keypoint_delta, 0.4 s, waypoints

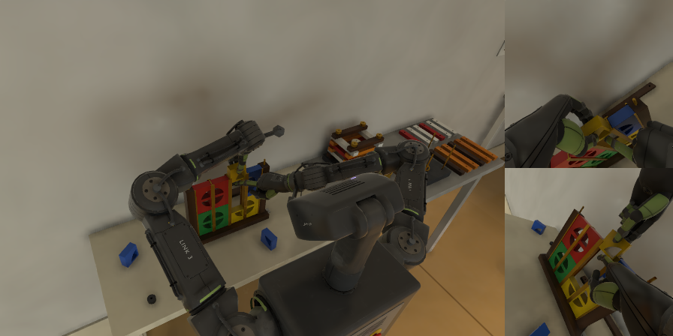R 69 815 771, -24 96 12, -87 -27 42, 0, tips 28 83 87, 27 143 96, 5 40 64, -10 37 58, -21 38 54. L -13 697 802, 1 100 1, 46 1 -89, 18, tips 15 -31 124, 23 -64 125, 7 -64 125, -10 -43 56, -22 -42 51. Base. Camera 1736, 3 66 75, 100 -5 0

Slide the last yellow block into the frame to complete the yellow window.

R500500500t500500501i499498503m500500500r500501501l500500500 L500513500494500513507500486t501474490i499513495m498515493r500501500l500500500 B500500500
